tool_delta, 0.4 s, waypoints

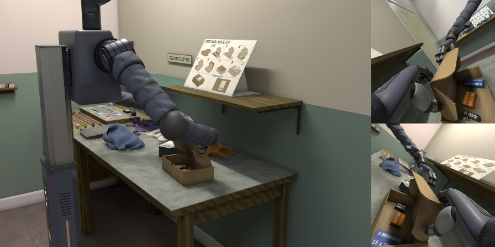R 66 489 1574, -4 82 57, -5 -58 82, 65, tips 15 6 124, 21 87 125, 4 86 126, -12 87 122, -27 89 109. L -1 480 1734, 39 84 -38, -66 54 52, 66, tips 14 -5 124, 21 -87 125, 4 -86 125, -13 -87 121, -27 -87 109. Base. Camera 651, 0 24 97, 100 0 0

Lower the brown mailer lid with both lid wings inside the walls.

R517479517488496486504t500499500i500503500m500503500r500502500l500502499 L522512520511496513503t502500500i500498500m500497500r500498500l500498500 B500500500
